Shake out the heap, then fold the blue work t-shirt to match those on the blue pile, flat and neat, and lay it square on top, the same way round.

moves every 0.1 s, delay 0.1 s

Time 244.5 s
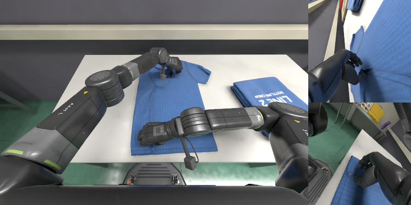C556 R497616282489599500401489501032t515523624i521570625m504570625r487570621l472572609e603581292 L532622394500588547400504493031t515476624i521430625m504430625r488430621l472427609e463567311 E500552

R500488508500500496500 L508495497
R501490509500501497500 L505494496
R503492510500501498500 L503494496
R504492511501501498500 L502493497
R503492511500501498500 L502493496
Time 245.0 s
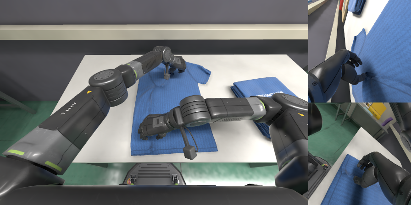C556 R498612287494600500400494502032t515523624i521570625m504570625r487570621l472572609e602575295 L535620393500588547400504493031t515476624i521430625m504430625r488430621l472427609e465566311 E500552

R503492511500501498500 L502493496
R503492510500501497500 L502494496
R503491510 L502494496
R503491511500500498500 L502494496
R504492511500501498500 L502494496
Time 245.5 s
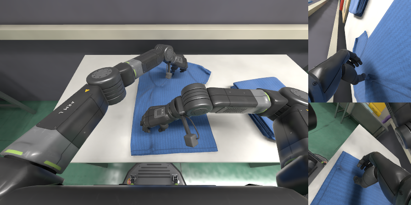C556 R501607293498600500400498504032t515523624i521570625m504570625r487570621l472572609e603571296 L537617392500588547400504493031t515476624i521430625m504430625r488430621l472427609e463565311 E500552

R503493510500501498500 L502494496
R501495505
L499497499
R499499499
hold
R502499501t500496501i500504501m500504500r500504500l500504500 L497497498t500503500i500497500m500497500r500497500l500497500
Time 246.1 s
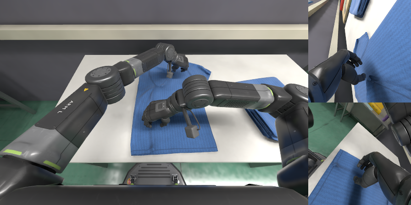C556 R502606296499600500400499505032t515523624i521570625m504570625r487570621l472572609e603569297 L538616391500588547400504493031t515476624i521430625m504430625r488430621l472427609e463564311 E500552

R517495509500502499500t500495501i500505501m500505500r500505500l500506500 L487490493498499499500t500505500i500495500m500495500r500495500l500495500
R534491517500505499500i500504500e532485477 L475482487495498498500
R541490521500506500500t500498500m500502500l500502500 L469479483494497498500t500503500
R542489521500505500500 L469479482494497499500e456486504
R542489521500505500500 L470479483495497499500e460485502
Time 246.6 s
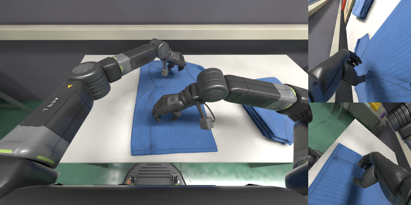C556 R516602304499600500401499511041t515519625i521575625m504575625r487575621l472578609e617563285 L528609386500591541401505489041t515481624i521425625m504425625r488425621l472423609e443560314 E500552

R541490523501505500500 L469480483494497499500
R538492525501506499500 L468483480494497499500
R535494528501506499500 L466485477494497499500
R532496533502507500500 L464489473494497499500
R530498537504508500500 L462492469495497499500e456493487
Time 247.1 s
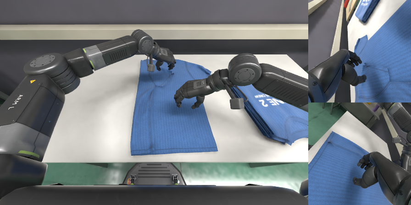C556 R538598319499600501402499522042t515518625i521575625m504575626r487575621l472578609e627559272 L510600375500595533402506483041t515481624i521425625m504425625r488425621l472423609e421554312 E500552

R528499538504507500500 L462494468495497499500e458493485
R528499538504507500500 L462495468495497499500
R528499537504508501500 L463495468494497500500
R529499538504508501500 L462495468494497500500
R529499538504508500500e498498504 L462494468495497499500
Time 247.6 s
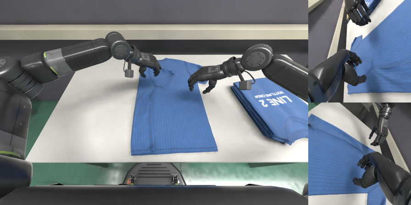C556 R554598340498600508407495535042t515518625i521575625m504575626r487575621l472578609e627559271 L491598358499597524403505477041t515481624i521425625m504425625r488425621l472423609e398552301 E500552

R528499538504508500500 L461495467495497499500
R528498537504507500500 L462495468494498500500
R528499537504507500500 L463495468494497500500
R529499538505508500500 L463494468495497499500e468494465
R529499538505508500500 L462495467495497499500
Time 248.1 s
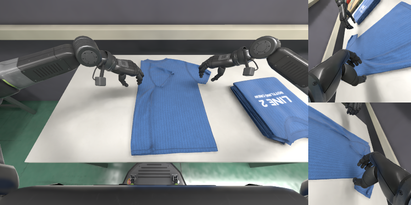C556 R570598362499599515413492548042t515518625i521575625m504575626r487575621l472578609e625560276 L471595341499599516404504471041t515481624i521425625m504425625r488425621l472423609e380550284 E500552

R528499538504508500500 L462495467494497500500
R526498535504507501500e489499515 L465495470495498500500
R516498521503505500500 L478496482497499500500
R506498507 L492498493
L499500498499500500500
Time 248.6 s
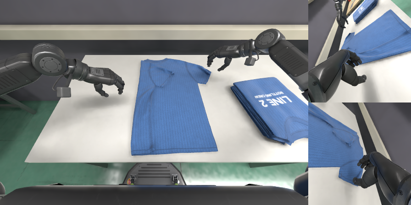C555 R583598378500598521419488557042t515518625i521575625m504575626r487575621l472578609e621560282 L455593327500600509406503467041t515481624i521425625m504425625r488425621l472423609e371549270 E500552

hold
L500499500
hold
hold
R500498498
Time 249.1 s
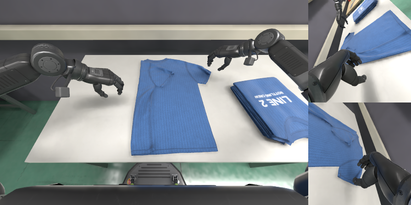C555 R583598378500598521419488557042t515518625i521575625m504575626r487575621l472578609e621560282 L455593327500600509406503467041t515481624i521425625m504425625r488425621l472423609e371549270 E500552

hold
hold
hold
B501496500
B503484500
B505470500
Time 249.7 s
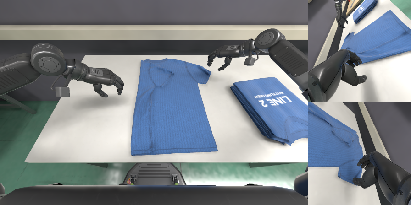C555 R583598378501598521419488557042t515518625i521575625m504575626r487575621l472578609e623560282 L455594327500600509406503467041t515481624i521425625m504425625r488425621l472423609e373549270 E500552

B507460500
B508458500
B507466500
B503482500
hold
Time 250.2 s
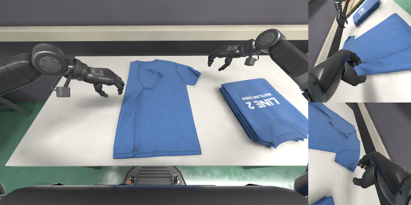C556 R582599378499598521419487557042t515518625i521575625m504575626r487575621l472578609e618560281 L454593327499600509406502467041t515481624i521425625m504425625r488425621l472423609e368549269 E500552

hold
hold
hold
hold
hold
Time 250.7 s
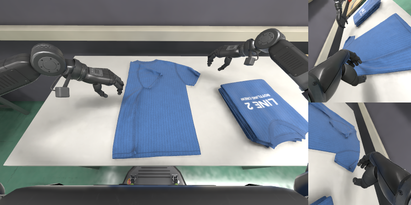C555 R583598378500598521419488557042t515518625i521575625m504575626r487575621l472578609e621560282 L455594327500600509406503467041t515481624i521425625m504425625r488425621l472423609e371549270 E500552

hold
hold
hold
R499499499 L502499498
R497503501 L515501490499502500500
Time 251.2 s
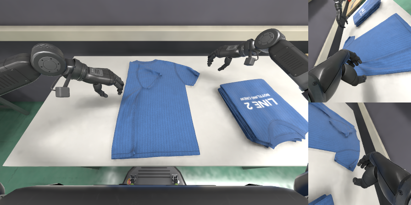C555 R583598378500598521419488557042t515518625i521575625m504575626r487575621l472578609e621560282 L455593327500600509406503467041t515481624i521425625m504425625r488425621l472423609e371549270 E500552

R494506503500499500500 L528503481499504500500
R494508504500498500500 L534504476499505500500
R494507503 L535504476498505500500
R492507503500499499500 L535504476498505500500
R492507504500498499500 L535504475498506500500
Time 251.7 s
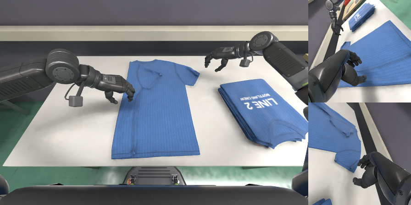C555 R580602380500598521418488556042t515518625i521575625m504575626r487575621l472578609e618562285 L471596317500600506403502474041t515481624i521425625m504425625r488425621l472423609e377550280 E500552

R493507504 L535504476498506500500e519499526
R493507503500499500500 L535504476499505500500
R493507503500499500500 L535504476499505500500
R493507503 L534504476498505500500
R492507504501498499500 L534504477498505500500
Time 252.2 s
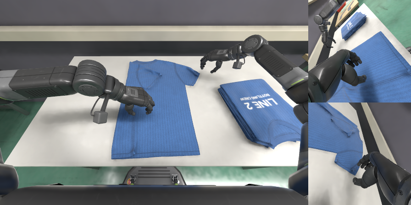C555 R576607383500598520416489554042t515518625i521575625m504575626r487575621l472578609e615564288 L490599304500600503401500484041t515481624i521425625m504425625r488425621l472423609e390551295 E500552

R493507504 L534505477498505499500
R493507503500499500500 L534505476499505499500
R493506502500499500500 L534506478499504500500e539504523
R494506502 L534509481499503501500
R494506501 L535513483500503501500
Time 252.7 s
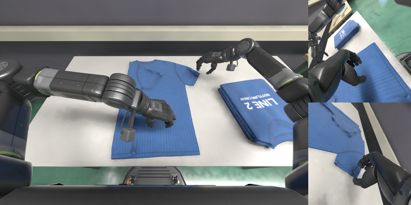C556 R572611385500598521415489551042t515518625i521575625m504575626r487575621l472578609e612566290 L509602292499600500400499492041t515481624i521425625m504425625r488425621l472423609e411554308 E500552

R494505501 L535515484
R494505501 L536514485500502500500
R494505501 L536514485500502501500
R494505501 L535514485500502501500
R495505501 L535514485501502501500
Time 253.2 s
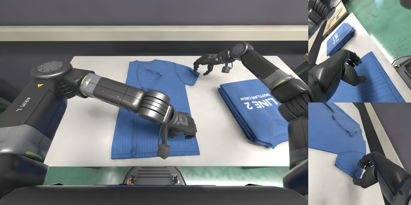C556 R570615386500598521415489551042t515518625i521575625m504575626r487575621l472578609e610568291 L529610284497600499400497497041t515481624i521425625m504425625r488425621l472423609e435562314 E500552

R494505501 L535515484501503501500e544509500
R494505501 L535514484e542513496
R495504500 L532513486500502500500e536524492
R496502500 L520508491e522520493
L506501496e508508497
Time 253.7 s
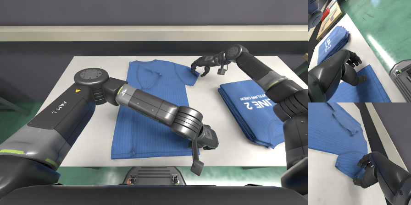C556 R567618387500598521415489552042t515518625i521575625m504575626r487575621l472578609e608570292 L547618277495600500400495501041t515481624i521425625m504425625r488425621l472423609e455570312 E500552

R498498499 L499498499e501501499
hold
R500499499 L499500500
R500503499 L500504500e500507498
R498507499 L500508500e500513496
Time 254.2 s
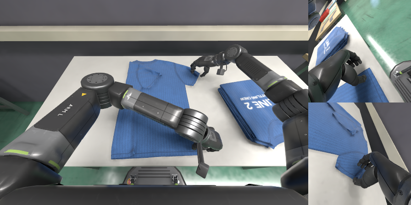C556 R567619387500598521415489551042t515518625i521575625m504575626r487575621l472578609e608570292 L548619277495600500400495501041t515481624i521425625m504425625r488425621l472423609e455572311 E500552

R498509499 L499510499e499516495
R498508499 L499510499e499516494
R499508499 L500510499e500516494
R499509499 L500510499e500516493
R499510499 L500510500e499516493
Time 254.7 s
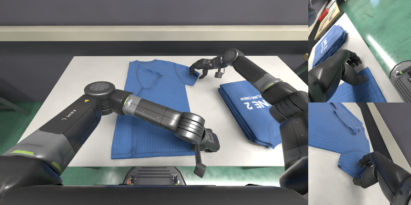C556 R567624387500598521415489551042t515518625i521575625m504575626r487575621l472578609e607572292 L548625277495600500400495501041t515481624i521425625m504425625r488425621l472423609e454580308 E500552

R499508499 L499508500e499513494
R499505499 L499505499e500508496
Le501503498
hold
hold
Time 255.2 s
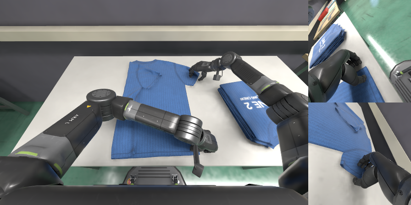C555 R567627387500598521415489552042t515518624i521575625m504575626r487575621l472578609e606573293 L549628277495600500400495501041t515481624i521426625m504425625r488425621l472423609e453584307 E500552

R499501500t500506500i500495500m500495500r500495500l500495500 L498501499t500495500i500504500m500505500r500505500l500505500e500504498
R498501500 L497501499e499508496
R497502501i500495500m500495500r500495500l500495500 L496501499t500495500m500505500r500504500l501505500e498509495
R496501501t501505500i500495500m500494500r500495500l500495500 L495501500t500496500i500504500m500505500r500504500l501505500e498509496
R496501500t501505500i500495500m500495500r500495500l500495500 L495500500t500496500m500504500r500504500l500505500e498506498
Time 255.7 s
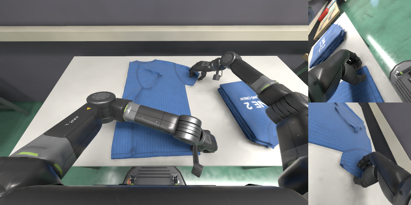C555 R566627388501598521415490552032t514522625i521569625m504569626r487570621l472572609e605574294 L548628277496600500400496501032t515476624i521428625m504430625r488430621l472428609e452588305 E500552

R496501500t501505500i500495500m500494500r500495500l500495500 L495500500500500501500t500496500i500504500m500505500r500504500l500505500
R497501500t501506500i500495500m500494500r500495500l500495500 L496501500t500496500i500504500m500505500r500504500l500505500
R496501500t501506500i500495500m500494500r500495500l500495500 L496501499t500496500i500504500m500505500r500504500l500505500
R496501500t501506500i500495500m500494500r500495500l500495500 L496500499t500496500i500504500m500505500r500504500l500505500
R497501501t501506500i500495500m500494500r500495500l500495500 L496500499t500496500i500504500m500505500r500504500l500506500
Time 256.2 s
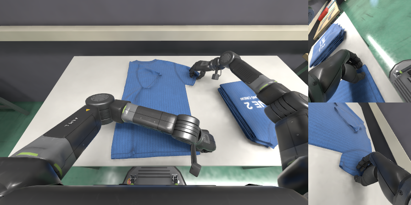C555 R565627388500598521415489552017t513529625i521561625m504560626r487562621l472564609e605573294 L546627277495600500400495501019t515470624i521434625m504438625r488436621l472437609e451588305 E500552

R497501501t502506500i500495500m500494500r500495500l500495500 L496500499t500496500i500504500m500505500r500504500l500506500
R497501500t501506500i500494500m500494500r500495500l501494500 L496500499t500496500i500504500m500505500r500504500l500506500
R497501500t501507500i500494500m500494500r500495500l501494500 L496500500t500496500i500505500m500505500r500504500l500506500
R496501500t501507499i500494499m500494499r500495500l500494500 L496500500t500496500i500505500m500505500r500504500l500506500
R496501500t501508499i500493498m500495499r500495500l500495500 L496500499t500496500i500505500m500505500r500505500l500506500
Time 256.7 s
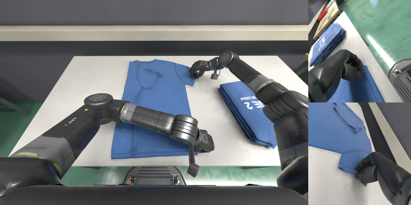C555 R564627389500598521415489552002t514536625i521554626m504551626r487554622l473555609e604573295 L545627277495600500400495501006t515464624i521440625m504446625r488443621l472446610e450588305 E500552

R497501500t501508499i500494498r500495500l500495500 L497500499t500496500i500505500m500505500r500505500
R497501500t502511497i499496499m501496498r500496500 Lt500496500i500505500m500506500r500505500
Rt504527489i498487495m501491496 Lt500495500i500506500r500505500
Rt507541478i497479490m502486493 L498501500t500493500i500507500r500505500
Rt508544473i498476487m502485491 L498501500t500497499i500508498
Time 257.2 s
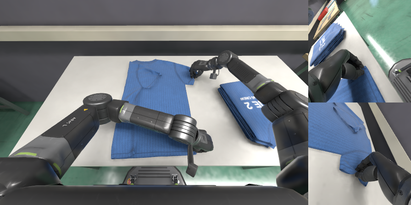C555 R563627389500598521415489552000t513539625i521551626m503550627r487547622l472549609e603574295 L544627277495600500400495501000t515462626i521446627m504451627r488450622l472451610e449588305 E500552

Rt508543474i497476487 Lt501486495i500509497m501505497
Lt503469486i498517493m501510494
Lt506454476i497523489m501514492
L499501499t507452472i499525487m501514491
hold
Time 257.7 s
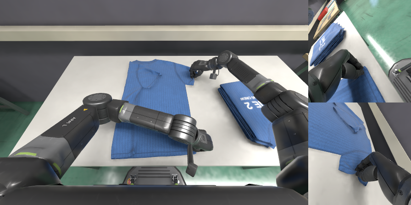C556 R563627389500598521415489552000t514541624i522551626m503550627r487547622l472549609e603574295 L544627277495600500400495501000t514462626i520449626m504451626r488453622l472451610e449588305 E500552

hold
hold
R498490498501498499500 L498495498
R496480498501497499500e504489501 L497490498500500499500
R494473499502497499500t507539478i496478489m503486492 L497486499t506455473
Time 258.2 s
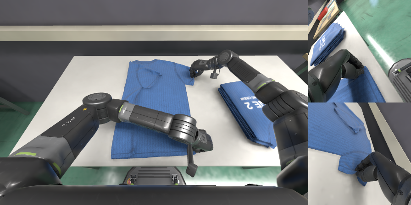C556 R562624389500598522414489550000t514541624i522551626m503550627r487547622l472549609e604572295 L543626277495600500400495501000t515460625i521447626m505451626r488453622l472451610e449587305 E500552

R492473498502497499500t505532484i497482492m502488494 L496485499500500499500
R491475498502498499500t504525489i497486494m502490495 L494486499500500499500
R490475499502498499500t503521492i498487495m501491496 L493487499500500499500
R487477499501497499500 L492487499500500499500
R485478499501497499500m501491495 L491488499500500499500
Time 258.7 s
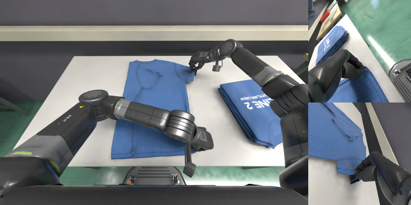C556 R558611389501597525411489545000t514540625i523551626m504550627r487547622l472549609e605566296 L541619277497600500400497501000t515460625i521447626m505451626r488453622l472451610e446585307 E500552

R483480499502497499500t503523491 L491489499
R483480498502497499500 L490489499500500499500
R482481498501497499500 L489490499
R480482499502498499500e495490506 L488491499500500499500
R478484499502498499500 L488491499
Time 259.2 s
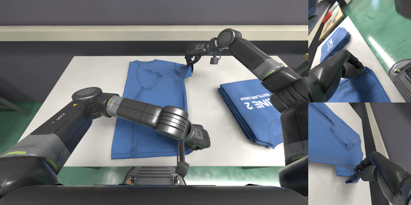C556 R548601389501596528409490540000t514541625i524550626m502549627r487547622l472549609e603562298 L535613277499600500400499501000t515460625i521447626m505451626r488453622l472451610e441583308 E500552

R480485498502498499500 L489492499
R488491498 L493495499
R496496499500499500500 L497498499
hold
R499498499
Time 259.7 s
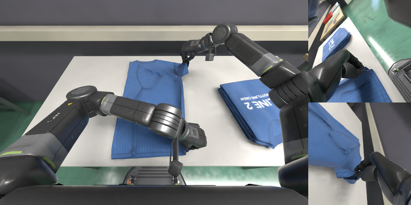C556 R543597389502596529408490538000t514541625i524550626m502549627r487547622l472549609e602560300 L533612277499600500400499501000t515460625i521447626m505451626r488453622l472451610e439582308 E500552

hold
hold
hold
hold
hold
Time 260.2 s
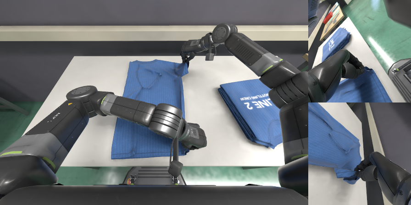C556 R543597388502596529408490538000t514541625i524550626m502549627r487547622l472549609e602560300 L533612277499600500400499501000t515460625i521447626m505451626r488453622l472451610e439582308 E500552

L499499499500500499500
hold
hold
hold
hold
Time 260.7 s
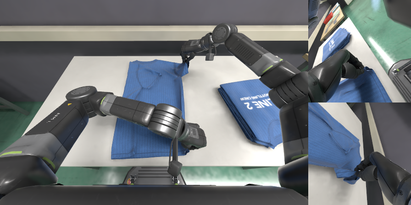C556 R543597388502596529408490538000t514541625i524550626m502549627r487547622l472549609e602560300 L533611277500600500400500501000t515460625i521447626m505451626r488453622l472451610e439582308 E500552

hold
hold
hold
hold
hold
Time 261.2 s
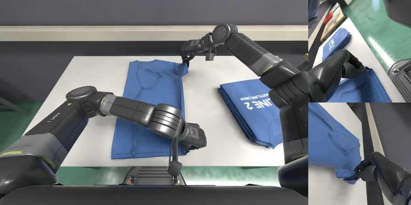C556 R543597388502596529408490538000t514541625i524550626m502549627r487547622l472549609e602560300 L533612277500600500400500501000t515460625i521447626m505451626r488453622l472451610e439582308 E500552

hold
hold
hold
hold
hold
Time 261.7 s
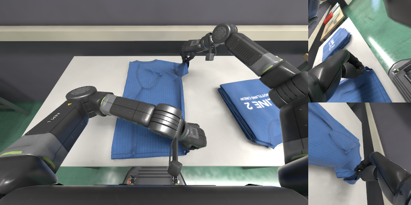C556 R543597388502596529408490538000t514541625i524550626m502549627r487547622l472549609e602560300 L533612277500600500400500501000t515460625i521447626m505451626r488453622l472451610e439582308 E500552

hold
hold
hold
hold
hold
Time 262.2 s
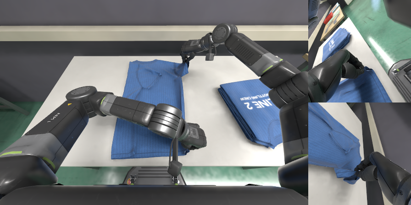C556 R543597388502596529408490538000t514541625i524550626m502549627r487547622l472549609e602560300 L533612277500600500400500501000t515460625i521447626m505451626r488453622l472451610e439582308 E500552

hold
hold
hold
hold
hold
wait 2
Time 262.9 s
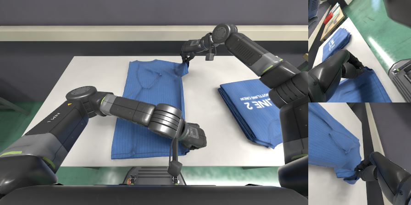C556 R543597388502596529408490538000t514541625i524550626m502549627r487547622l472549609e602560300 L533612277500600500400500501000t515460625i521447626m505451626r488453622l472451610e439582308 E500552

hold
hold
hold
hold
hold
hold
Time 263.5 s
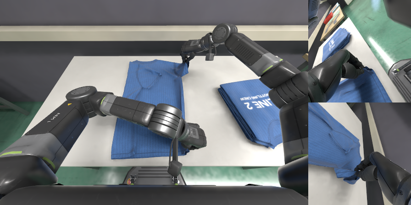C556 R543597388502596529408490538000t514541625i524550626m502549627r487547622l472549609e602560300 L533612277500600500400500501000t515460625i521447627m505451626r488453622l472451610e439582308 E500552

hold
hold
hold
hold
R490495499501499499500 L494497499
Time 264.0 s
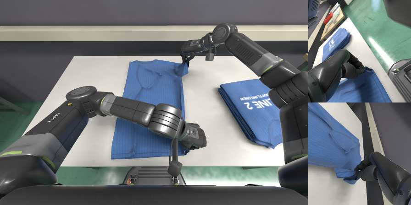C556 R543597388502596529408490538000t514541625i524550626m502549627r487547622l472549609e602560300 L533612277500600500400500501000t515460625i521447627m505451626r488453622l472451610e439582308 E500552

R480491499502498499500 L488495499
R476489498502498499500 L486494499500500499500
R477490498501498499500 L486494499
R477492499501498499500 L486495499
R477493499502498499500 L486496499500500499500
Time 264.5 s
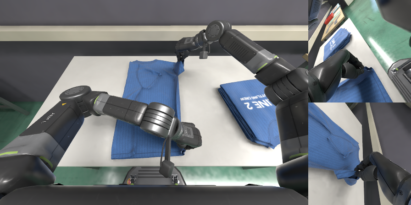C556 R534593388502595532407490534000t514541625i524550626m502549627r487547622l472549609e597559303 L527609277501600500400501501000t515460625i521447627m505451626r488453622l472451610e432581308 E500552

R476494498502497499500 L486497499
R476495498502497499500e488495507 L486497499
R476497498 L486498499
R475498498501498500500 L486499499500500499500
R475500498502497499500 L486500498
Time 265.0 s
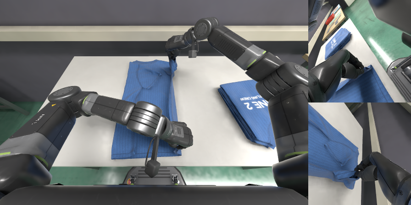C555 R521592388502594534405491530000t514541625i524550626m502549627r487547622l472549609e590557307 L520609277502600500400502501000t515460625i521447627m505451626r488453622l472451610e423581306 E500552

R476500499502497499500 L486500499
R476501499502498499500 L486501499500500499500
R476503498502498499500 L486502499
R477505498502498499500 L486503499
R477506498502497499500 L487503499500500499500
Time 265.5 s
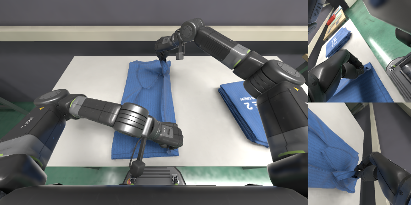C555 R508593388502593538404492525000t514541625i524550626m502549627r487547622l472549609e582558310 L513610277503600500400503501000t515460625i521447627m505451626r488453622l472451610e414581302 E500552

R478508499 L487504499
R479509499501498500500e485502504 L487505499
R480511498502497499500e486502504 L488506499500500499500
R481511498502497499500 L489506499
R481514498502497499500 L490507498
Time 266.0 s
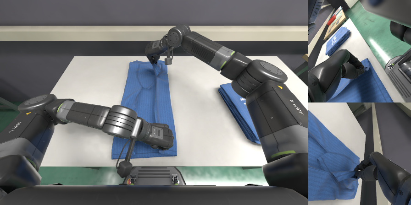C555 R497598388502592540402493520000t514541625i524550626m502549627r487547622l472549609e574560312 L506612276505600500400505501000t515460625i521447627m505451626r488453622l472451610e405582297 E500552

R483515499502497499500 L490508499500500499500
R485517498502497499500 L491509499
R486516498502498500500 L492510499
R488519499502498499500 L493510499500500499500
R490519499502497499500 L494510500501500499500
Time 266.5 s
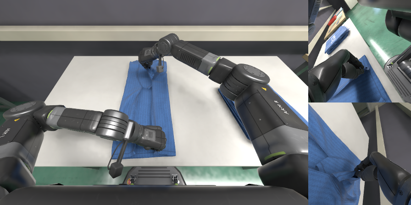C555 R488608388501590543401494515000t514541625i524550626m502549627r487547622l472549609e567565313 L501618276507600499400507501000t515460625i521447627m505451626r488453622l472451610e397584290 E500552

R492520498502497499500 L496511499
R494521498502497499500 L497512499500500499500
R496522499502497499500 L498512499
R497521499502498499500 L498511499500500499500
R498513499502499500500 L499506499
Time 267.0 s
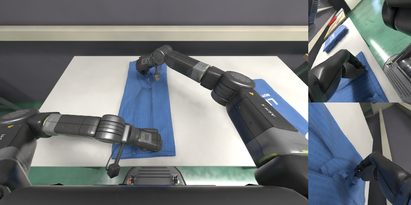C555 R484620388501589546401496510000t514541625i524550626m502549627r487547622l472549609e563571312 L499624276508600500400508501000t515460625i521447626m505451626r488453622l472451610e393586285 E500552

hold
hold
hold
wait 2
R502499499 L502499499
R503499499 L503499500
